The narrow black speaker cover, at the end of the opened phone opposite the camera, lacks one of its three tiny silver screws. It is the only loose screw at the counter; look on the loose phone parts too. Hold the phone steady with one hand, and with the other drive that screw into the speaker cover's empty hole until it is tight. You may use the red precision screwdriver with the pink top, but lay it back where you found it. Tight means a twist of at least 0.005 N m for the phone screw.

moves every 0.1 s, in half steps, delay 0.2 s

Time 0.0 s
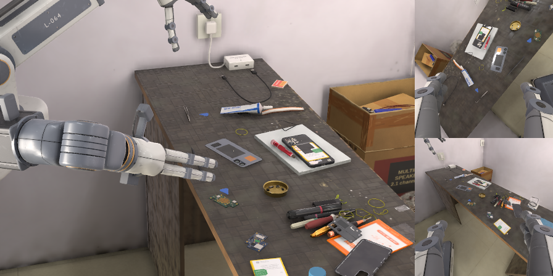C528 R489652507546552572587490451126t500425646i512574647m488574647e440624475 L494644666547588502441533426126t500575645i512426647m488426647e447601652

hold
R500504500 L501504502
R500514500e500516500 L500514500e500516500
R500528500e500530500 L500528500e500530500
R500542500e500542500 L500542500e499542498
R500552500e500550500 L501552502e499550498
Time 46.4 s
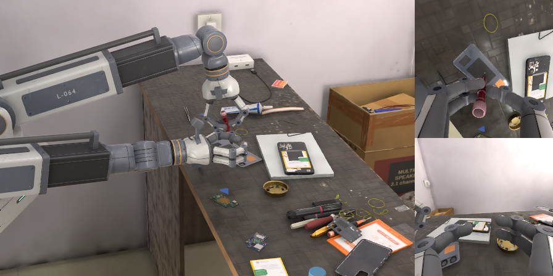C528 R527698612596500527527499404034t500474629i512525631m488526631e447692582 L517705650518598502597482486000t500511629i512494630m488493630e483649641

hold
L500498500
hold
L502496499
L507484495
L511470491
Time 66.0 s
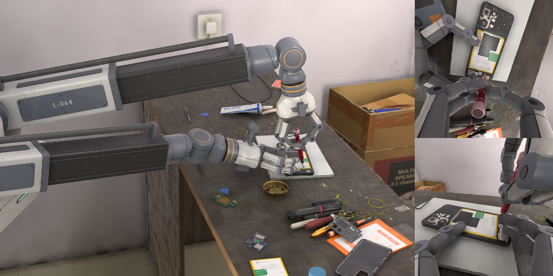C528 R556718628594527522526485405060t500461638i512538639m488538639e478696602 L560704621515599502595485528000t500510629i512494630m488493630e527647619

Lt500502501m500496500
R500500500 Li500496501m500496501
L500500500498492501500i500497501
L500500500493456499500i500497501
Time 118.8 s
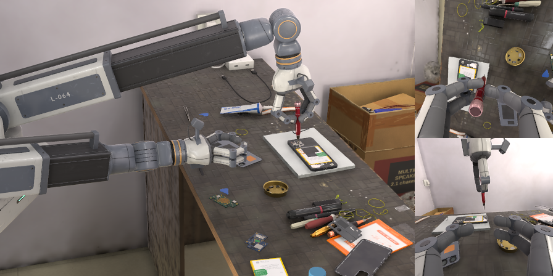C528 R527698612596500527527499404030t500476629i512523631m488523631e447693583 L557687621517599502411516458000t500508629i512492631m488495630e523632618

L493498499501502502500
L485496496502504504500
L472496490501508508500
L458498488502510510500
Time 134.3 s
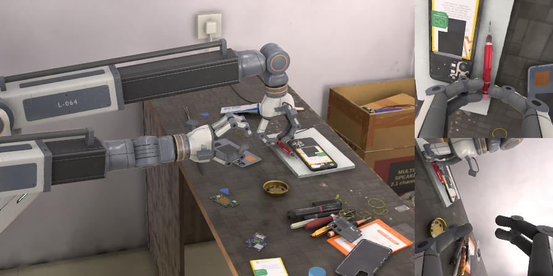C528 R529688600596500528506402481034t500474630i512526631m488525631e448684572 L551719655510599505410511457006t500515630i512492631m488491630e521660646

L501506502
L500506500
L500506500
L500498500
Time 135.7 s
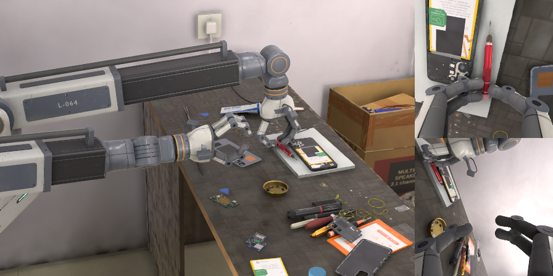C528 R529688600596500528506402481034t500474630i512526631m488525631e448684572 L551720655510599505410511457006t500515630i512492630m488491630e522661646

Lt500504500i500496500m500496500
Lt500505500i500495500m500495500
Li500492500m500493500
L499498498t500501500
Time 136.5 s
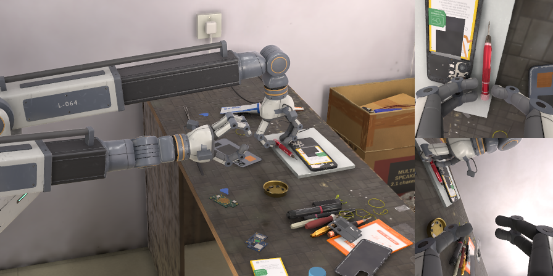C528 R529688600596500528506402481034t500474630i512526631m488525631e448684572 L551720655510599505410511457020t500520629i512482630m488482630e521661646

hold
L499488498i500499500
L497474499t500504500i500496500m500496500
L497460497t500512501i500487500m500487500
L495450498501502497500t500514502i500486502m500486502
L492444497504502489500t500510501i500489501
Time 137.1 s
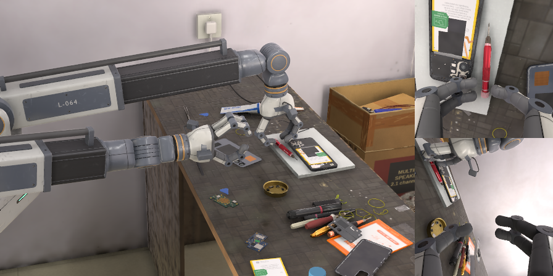C528 R529688600596500528506402481034t500474630i512526631m488525631e448684572 L551717655510599505410511457024t500521630i512480631m488480630e521657646

L489444496509500481500
L489444494512498473500t500502500i500498500
L489444494514500468500m500499500
L489446494516500467500
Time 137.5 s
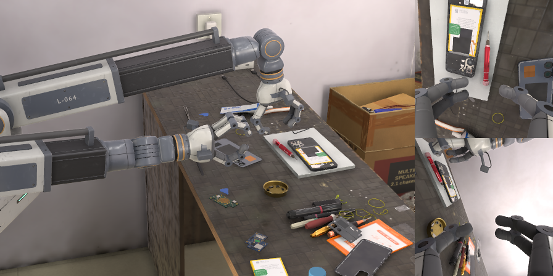C528 R529688600596500528506402481034t500474630i512526631m488525631e448684572 L549706654519598509412521458048t500533631i512467632m488468632e512649642

L489448496516500467500
L489448496516500467500
L489448494514500468500
L491454495513500470500
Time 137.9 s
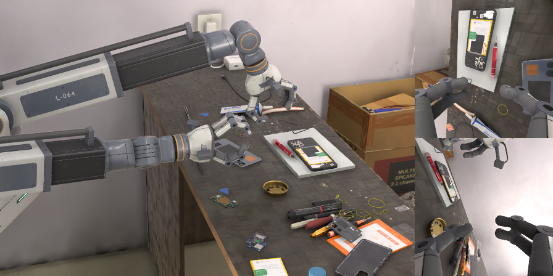C528 R529688600596500528506402481034t500474630i512526631m488525631e448684572 L548695654542589519420546462050t500534631i512467632m488467632e497645635

L494466496509500476500
L496480500505500487500
L498492501
hold
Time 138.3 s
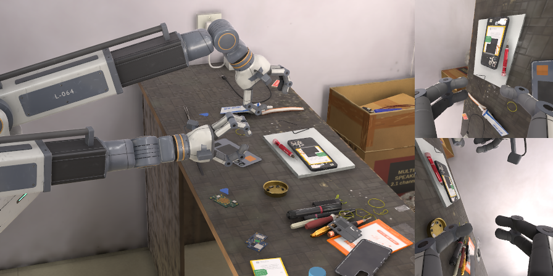C528 R529688600596500528506402481034t500474630i512526631m488525631e448684572 L546686653558577526430563466050t500534631i512467632m488467632e487644631

hold
hold
hold
hold
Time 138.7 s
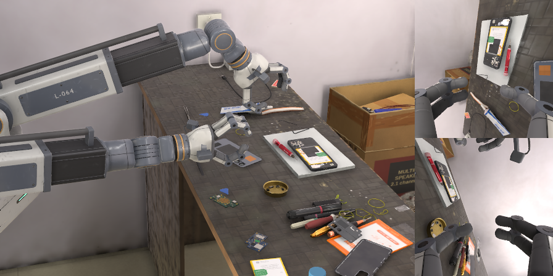C528 R529688600596500528506402481034t500474630i512526631m488525631e448684572 L546686653558577526431564467050t500534631i512467632m488467632e487644632

hold
hold
hold
hold
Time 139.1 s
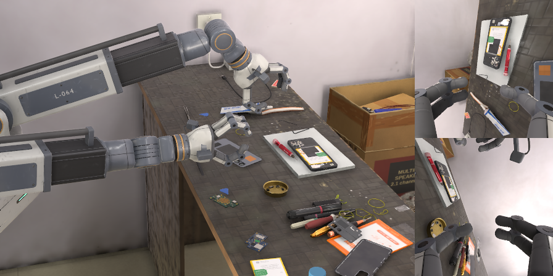C528 R529688600596500528506402481034t500474630i512526631m488525631e448684572 L546686653558577526431564466050t500534631i512467632m488467632e487644632

done
